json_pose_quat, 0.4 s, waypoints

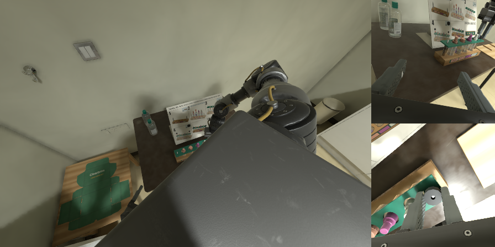R 271 -456 110, 0 1 -100, -71 -71 0, 26. L 294 23 148, 47 -86 -22, -88 -48 0, 83. Base. Head -44 54. Camera 102 -51 864, 42 -41 -81, -70 -72 0
{"right": {"position": [0.271, -0.456, 0.110], "rotation": [0.002, -0.923, 0.384, 0.001], "gripper": 0.026}, "left": {"position": [0.294, 0.023, 0.148], "rotation": [0.320, 0.672, -0.398, 0.536], "gripper": 0.083}, "base": [0.000, 0.000, 0.000], "head": [-0.771, 0.950]}

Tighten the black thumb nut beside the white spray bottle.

{"right": {"rotation": [-0.002, -0.670, 0.742, 0.000], "gripper": 0.017}, "left": {"position": [0.295, 0.024, 0.148]}, "head": [-0.768, 0.949]}
